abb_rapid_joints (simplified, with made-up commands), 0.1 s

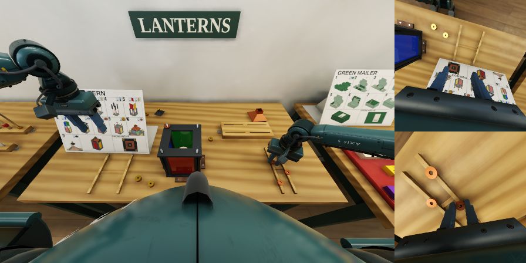R joints 81 66 -112 104 -102 62 -112, 399 -344 31, 0 0 -100, 44 90 0, 22. L joints 111 71 -106 112 -82 92 -140, 400 341 250, -2 1 -100, -1 100 1, 52. Torso joints 499. Base. Head 0 49. Camera 108 0 564, 66 0 -75, 0 -100 0
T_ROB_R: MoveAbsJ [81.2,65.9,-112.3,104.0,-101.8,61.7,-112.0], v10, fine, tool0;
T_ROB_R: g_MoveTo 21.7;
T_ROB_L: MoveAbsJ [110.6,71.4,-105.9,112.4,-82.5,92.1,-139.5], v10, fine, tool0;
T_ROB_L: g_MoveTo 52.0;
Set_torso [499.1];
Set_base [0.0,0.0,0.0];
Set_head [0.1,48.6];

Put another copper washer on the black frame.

T_ROB_R: MoveAbsJ [84.1,66.3,-110.5,106.9,-100.4,66.1,-110.5], v150, fine, tool0;
T_ROB_R: g_MoveTo 0.3;
T_ROB_L: MoveAbsJ [110.6,71.4,-105.9,112.3,-82.5,92.1,-139.6], v10, fine, tool0;
Set_base [0.2,0.2,0.0];
